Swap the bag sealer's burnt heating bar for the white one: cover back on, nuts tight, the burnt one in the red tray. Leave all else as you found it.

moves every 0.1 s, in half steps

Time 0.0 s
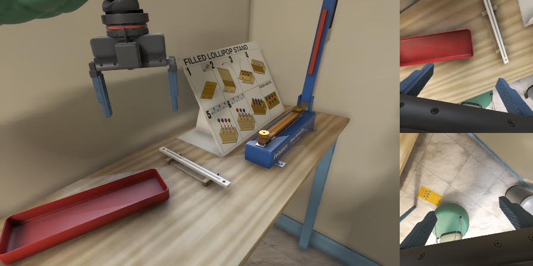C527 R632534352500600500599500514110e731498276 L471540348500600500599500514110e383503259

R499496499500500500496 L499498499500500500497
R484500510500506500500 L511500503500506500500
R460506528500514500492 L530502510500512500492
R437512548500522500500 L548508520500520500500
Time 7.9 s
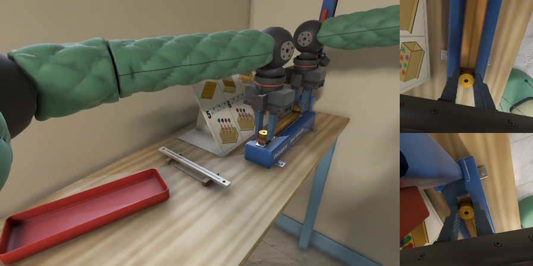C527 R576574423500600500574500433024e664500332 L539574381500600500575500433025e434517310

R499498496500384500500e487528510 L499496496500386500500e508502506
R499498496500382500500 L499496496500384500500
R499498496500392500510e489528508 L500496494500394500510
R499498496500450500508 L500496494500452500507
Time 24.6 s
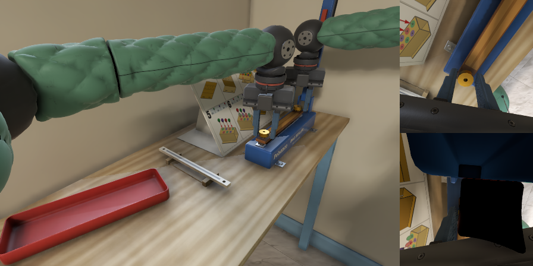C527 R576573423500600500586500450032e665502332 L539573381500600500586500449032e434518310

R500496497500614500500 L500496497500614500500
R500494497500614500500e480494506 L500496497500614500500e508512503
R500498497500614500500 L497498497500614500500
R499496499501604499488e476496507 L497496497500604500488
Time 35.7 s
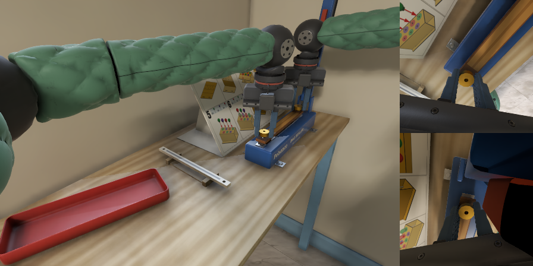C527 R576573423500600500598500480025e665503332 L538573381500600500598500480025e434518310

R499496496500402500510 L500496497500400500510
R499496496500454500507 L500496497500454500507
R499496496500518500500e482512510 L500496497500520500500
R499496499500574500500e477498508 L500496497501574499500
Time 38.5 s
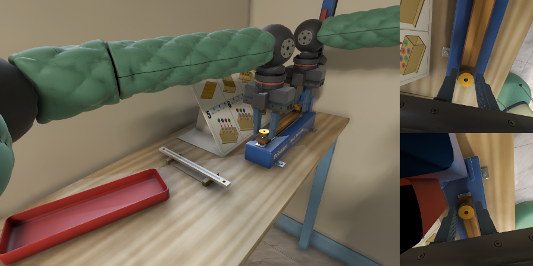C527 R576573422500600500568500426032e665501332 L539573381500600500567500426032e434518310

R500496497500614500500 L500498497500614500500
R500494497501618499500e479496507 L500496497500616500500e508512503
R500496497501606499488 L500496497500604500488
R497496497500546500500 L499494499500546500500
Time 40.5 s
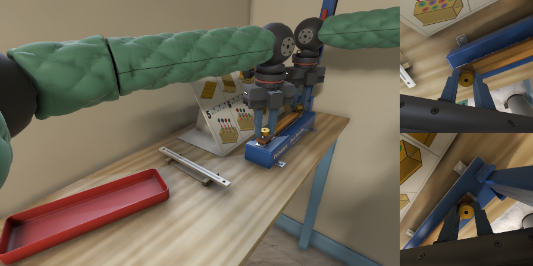C527 R576572423500600500598500520025e666504332 L539572381500600500598500519025e434517310

R499476496 L500476494
R503458489e492488500 L504458487
R519460462e520484489 L516462459
R534480435 L526480429
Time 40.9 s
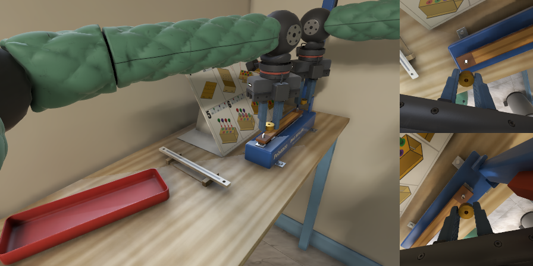C527 R579566417500600500598500520025e669501330 L541566375500600500598500519025e434514309

R544502423 L534500415e494504497
R541518428 L532516421e501508501
R530550448 L522550442
R514578472 L510578468
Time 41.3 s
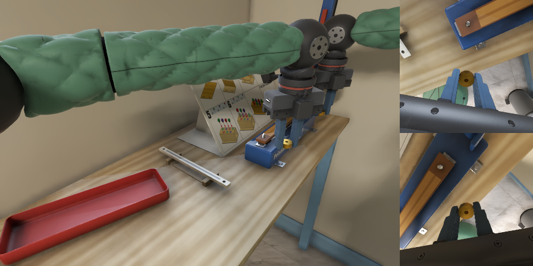C527 R586573405500600500598500520025e682502324 L546573361499600500598501519025e432515308

R503594489e494548511 L501594487
R499588496e486542514 L499588496
R499564496e489538511 L500568497
R501544496e490534510 L501546496
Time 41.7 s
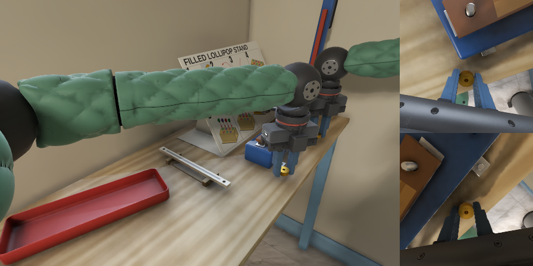C527 R586590404500600500598500520025e683510325 L547590361500600499598500519025e432525309

R500518497e487520510 L500520497
Re484512510
hold
R499498499
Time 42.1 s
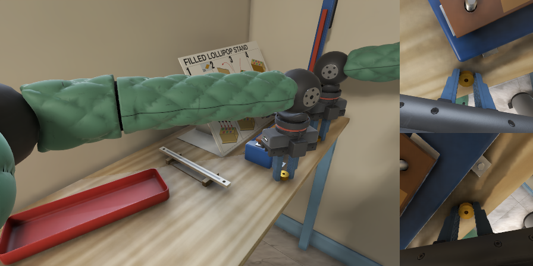C527 R586592404500600500598500520025e683511325 L547592361500600500598500519025e432526309

hold
hold
R499498499500500500513 L499498499500500500513
hold
hold
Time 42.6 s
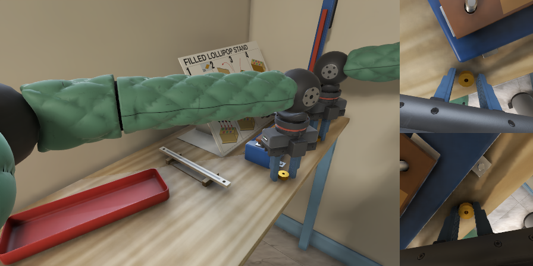C527 R586592404500600500598500520033e683511325 L547592361500600500598500519038e432526309

hold
R500478497 L500482497
R500446497 L500454497
R497416497e492470500 L496428499501504499500
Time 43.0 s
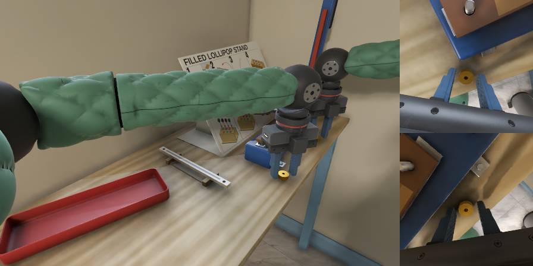C527 R586588404500600500598500520038e683510325 L547588361500600500598500519038e432525309

R494400497500504500500e487464501 L492412500501514499500
R479408496500518500503e476468507 L484420501500530500500
R455428494500542500500e457474517 L477444503500550500500
R434458492500560500505e439480526 L472464505500562500500
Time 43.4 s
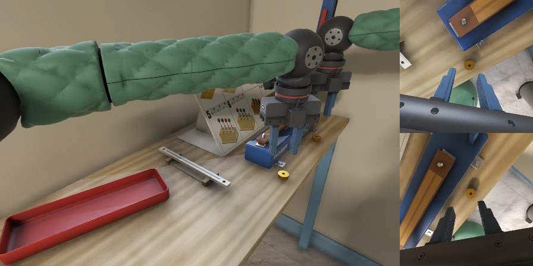C527 R582570404500600500600500505041e680501325 L544573361500600500600500498038e430517307

R419480492500570500500 L470472507500564500500
R418494491500574500500 L469476505500566500500e490494493
R419496490500574500500 L470476504500566500500
R429504488500566500503e435498525 L475476503501558501500
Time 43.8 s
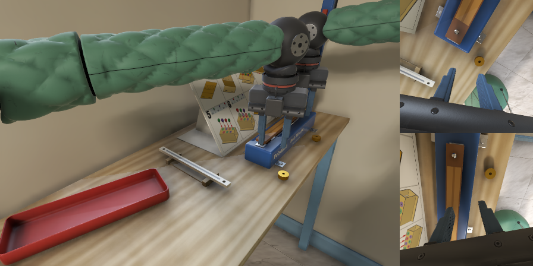C527 R565568403500600500589500455043e668498330 L538568363500600500588500452038e426515305

R443522491500552500500 L480482503501546501500
R466538494501532499500 L487488501500530500500
R484546496501514501500
R497534497501504501500
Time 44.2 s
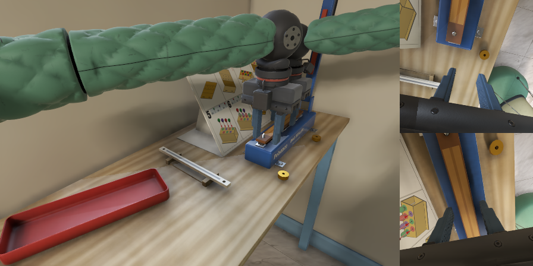C527 R557575402500600500574500433046e662499332 L535566364500600500574500433038e424515304

L501496499
R500498497
hold
hold
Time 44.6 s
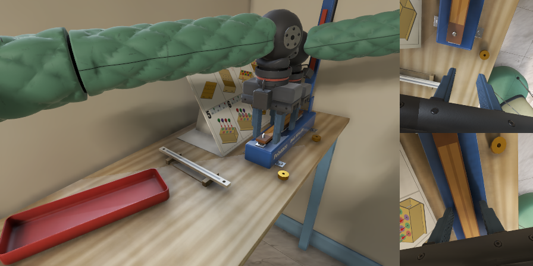C527 R557577401500600500574500433046e662500333 L535566364500600500575500433038e424515304

R500498500500500500460
R500498500500500500460
R499496499500500500460
R500496497500500500467
